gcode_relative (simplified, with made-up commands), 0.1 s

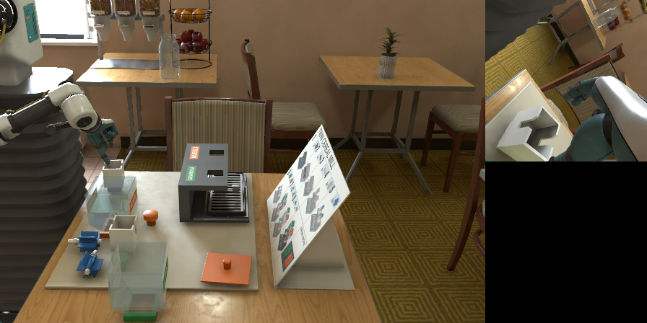R 299 -155 907, 31 17 -94, -16 98 13, 88, tips 15 -5 125, 24 98 126, 6 99 126, -10 40 66, -22 39 60. Base. Camera 658 -1543 1516, 4 91 -42, 100 -3 2

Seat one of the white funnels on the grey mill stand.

G91 G1 X-0.4 Y0.1 Z-0.2 A0.2 B-0.2 C-0.2 S87.5
